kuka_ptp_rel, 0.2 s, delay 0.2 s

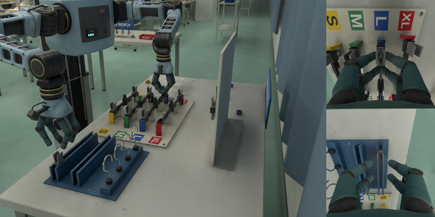R joints 71 90 -81 93 -91 80 -6, 402 -521 111, 0 0 -100, -98 -17 0, 32, tips 19 -24 131, 19 24 131, -19 24 131, -19 -24 131. L joints 92 25 -107 102 -91 73 86, 427 49 85, 0 0 -100, 99 17 0, 8, tips 19 12 129, 19 -12 130, -19 -5 128, -19 5 128. Torso joints 727. Base. Camera 1000 -1007 523, -44 80 -40, 88 48 0

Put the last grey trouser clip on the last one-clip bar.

R: PTP_REL {A1 -0.02, A2 -0.02, A3 0.01, A4 -0.05, A5 0.01, A6 0.00, A7 -0.03}
R: GRIP(31.5)
L: GRIP(0.0)
